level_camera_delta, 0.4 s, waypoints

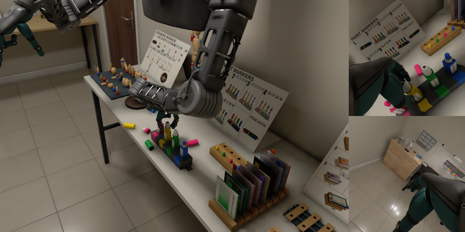R -443 283 742, 0 100 0, -74 0 -67, 96, tips 15 -12 123, 23 106 124, 6 106 125, -10 40 66. L -25 673 952, 0 100 -1, -90 0 -44, 34, tips 15 -23 124, 24 -72 125, 7 -72 126, -10 -42 61. Base. Camera 1585, 1 54 84, 100 -1 0

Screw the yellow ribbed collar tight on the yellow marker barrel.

R500500500500500500500t500500500i499500500m499500500r500500500 L501499500501400501499t500500501i500501500m500501500r500501505 B500500500
